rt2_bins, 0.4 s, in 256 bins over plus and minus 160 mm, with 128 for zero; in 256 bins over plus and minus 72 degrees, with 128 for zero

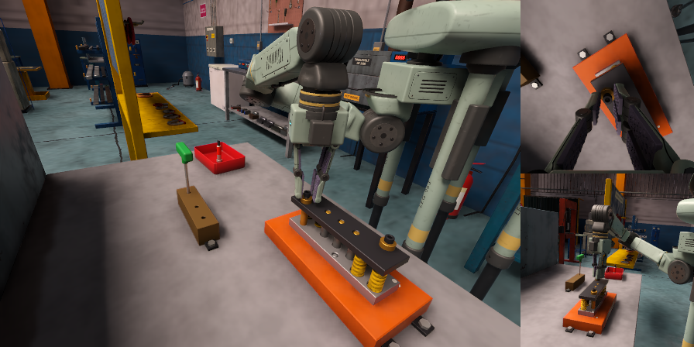R 445 326 133, 0 0 -100, -100 -9 0, 18. Base. Camera 497 738 364, 8 -89 -45, -99 -10 3

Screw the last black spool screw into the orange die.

0 128 128 128 128 129 59 254 128 128 128
